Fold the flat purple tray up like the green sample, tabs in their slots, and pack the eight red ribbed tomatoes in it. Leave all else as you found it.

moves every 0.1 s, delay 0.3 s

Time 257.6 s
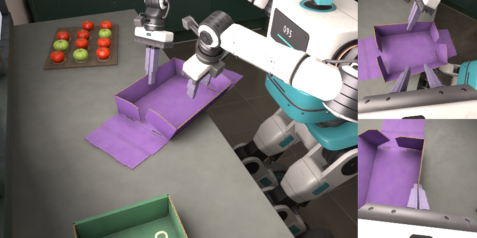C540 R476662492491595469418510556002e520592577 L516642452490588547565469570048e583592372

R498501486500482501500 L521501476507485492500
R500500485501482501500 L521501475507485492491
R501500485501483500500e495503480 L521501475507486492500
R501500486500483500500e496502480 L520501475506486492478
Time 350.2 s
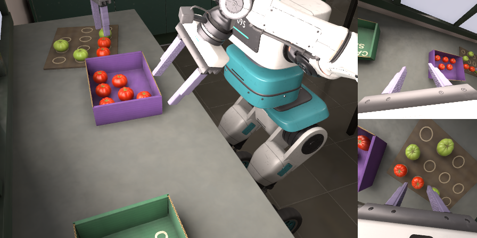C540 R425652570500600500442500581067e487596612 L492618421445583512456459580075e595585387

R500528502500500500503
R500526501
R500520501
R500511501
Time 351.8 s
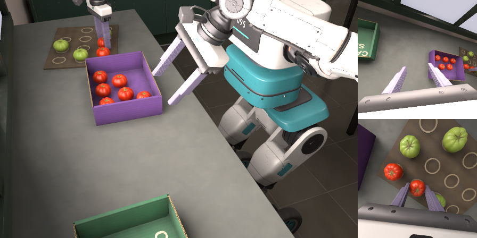C540 R425667571500600500442500581051e487601614 L492618421445583512456459580075e595585387

R514466476
R521480463
R525492455
R526497454
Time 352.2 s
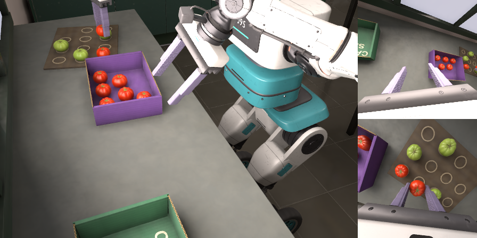C540 R427651568500600500442500582051e487596612 L492618421445583512456459580075e595585387

R527499454
R526499454e494489481
R526499453e493488477
R526498453e493489475
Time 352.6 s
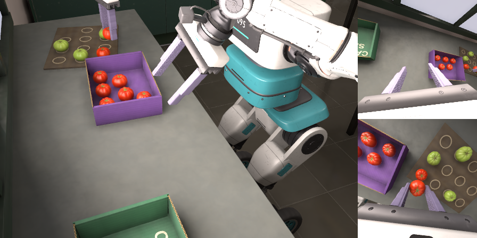C540 R438647548500600501442499581051e485592607 L492618421445583512455459580075e595585387

R526498454e493490473
R526498454e494490471
R526499454499499500500e494491468
R526499454e495492466
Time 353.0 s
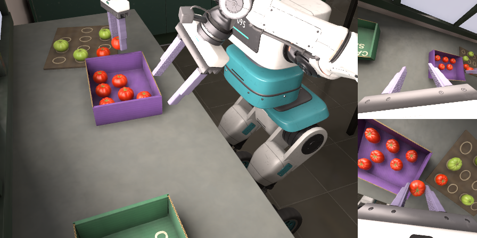C540 R449647528500600501442499581051e482587597 L492618421445583512455459580075e595585387

R526500454e497492464
R525505457
R518522468
R510538482
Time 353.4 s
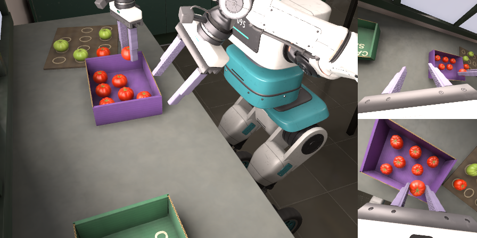C540 R462647506500600500441500581051e479582579 L492618421445583512455459580075e595585387

R503542493
R500536499
R500527501
R500518501500500500512
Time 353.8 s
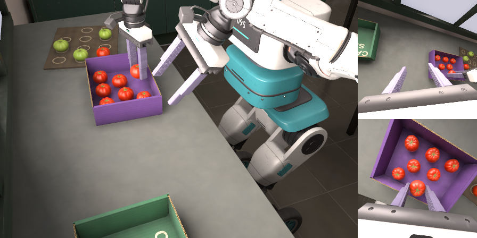C540 R468658496500600500441500581051e477584571 L492618421445583512456459580075e595585387

R500508500
R500502500
hold
hold
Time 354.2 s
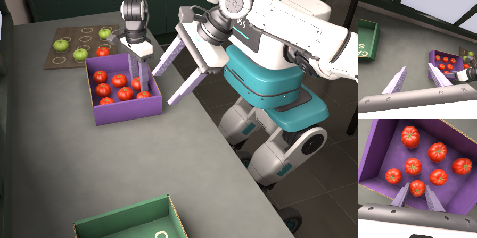C540 R468668496500600500441500581051e475590570 L492618421445583512456459580075e595585387

hold
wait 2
R500488500
R500474500
R499459502e508481503
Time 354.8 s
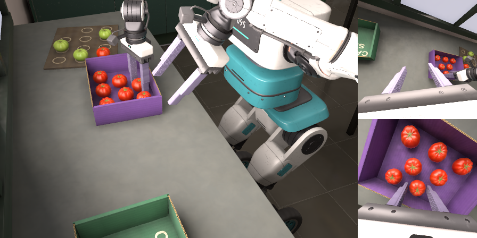C540 R468668496500600500441500581063e475590570 L492618421445583512456459580075e595585387

R496453506e509479505
R485464520500505500500
R474482534500509499503
R468496542500511499500
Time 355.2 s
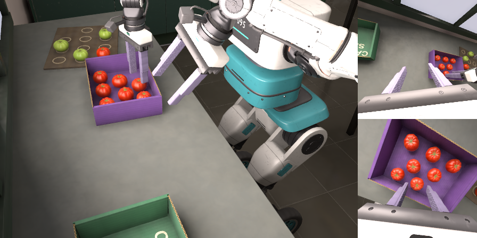C540 R467655497500600500441500581063e477585571 L492618420445583512456459580075e595585387

R467502544500511500500
R467504545501511500500
R467505545501511500500
R467505544501512500500e505506523
